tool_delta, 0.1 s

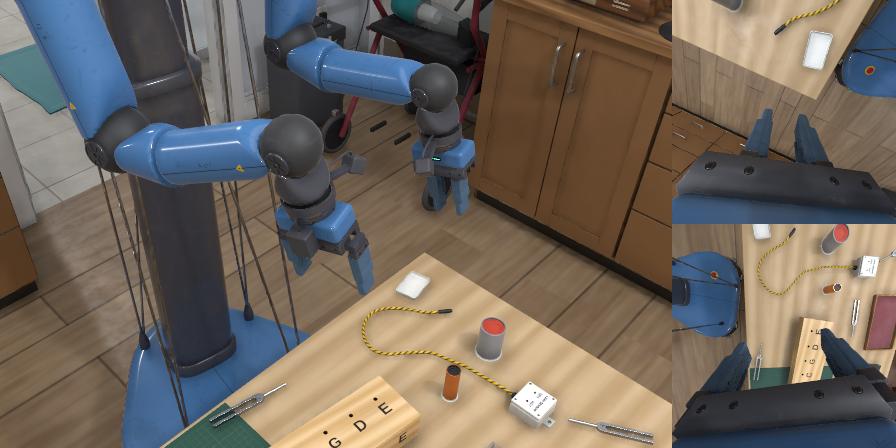R -1 690 724, 22 97 5, 84 -16 -52, 94. L 203 770 982, 22 97 -6, -80 22 56, 32. Base. Camera 915, 0 64 77, 100 0 0

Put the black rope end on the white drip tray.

R500501500 L534486516505498531500 B500500500
